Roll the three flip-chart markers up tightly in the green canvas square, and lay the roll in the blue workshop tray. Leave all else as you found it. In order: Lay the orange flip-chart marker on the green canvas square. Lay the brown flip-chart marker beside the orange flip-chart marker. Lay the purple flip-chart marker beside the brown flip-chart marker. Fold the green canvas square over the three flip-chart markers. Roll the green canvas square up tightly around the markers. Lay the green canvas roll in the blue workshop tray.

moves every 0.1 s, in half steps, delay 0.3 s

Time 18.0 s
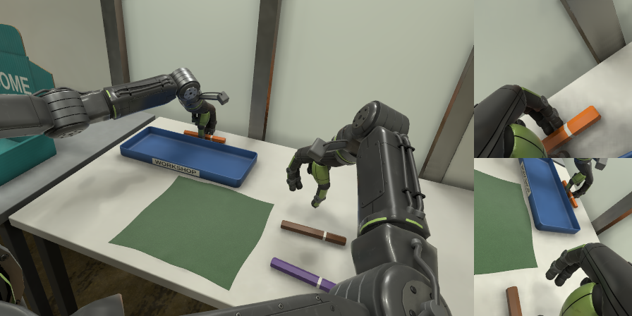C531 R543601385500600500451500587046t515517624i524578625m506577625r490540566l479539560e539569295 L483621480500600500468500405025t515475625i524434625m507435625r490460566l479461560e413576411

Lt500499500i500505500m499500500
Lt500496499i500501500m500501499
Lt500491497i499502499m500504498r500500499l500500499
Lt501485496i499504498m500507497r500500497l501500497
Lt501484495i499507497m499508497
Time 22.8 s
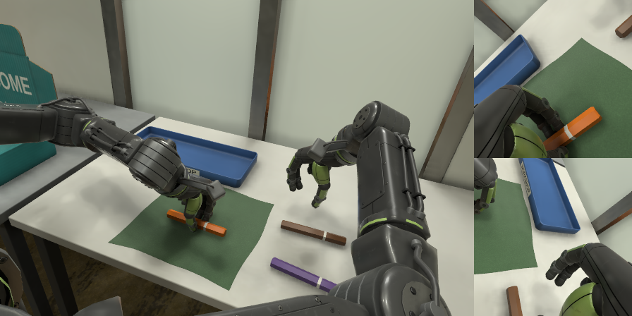C531 R543601385500600500451500587046t515517624i524578625m506577625r490540566l479539560e539569295 L488621383500600500457500410015t515470624i524439625m506440625r490458556l478459551e417580408

hold
R502502495500520500500 Lr500499500
R506508493500540500500 L498496501t501489497i499502499m500503498r500499501l500500501
R507510492500546500500 Lt500501499i500493500m500493500r501502503l501501503
R507510492502546499500 L499492498t500511500i501486501m500485500r500502505l501502507
R507510492502546499500 L497468499t500515500i500485500m500484500r500502508l501501504e507478506
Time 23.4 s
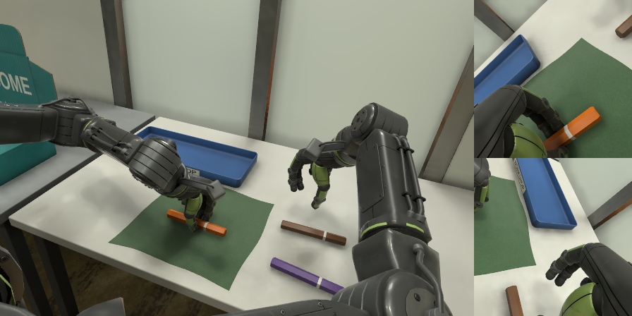C531 R543602385500600499460500592046t515517624i524578625m506577625r490540566l479539560e540570294 L488621383500600500457500410015t515470624i524439625m506440625r490458556l478459551e417580408

R506510490500546500500 L498446501500504500500e509450515
R506512490501548502500 L503440507500518500500t500506500i499496500r500500504l500500502e497444521
R506516490501546502500 L509446514500532500500m500499500e480456523
R512524488500542500500 L514460520500542500500r500500501e466468522
R514532487500534500500 L516476524500548500500l500500501e458480520
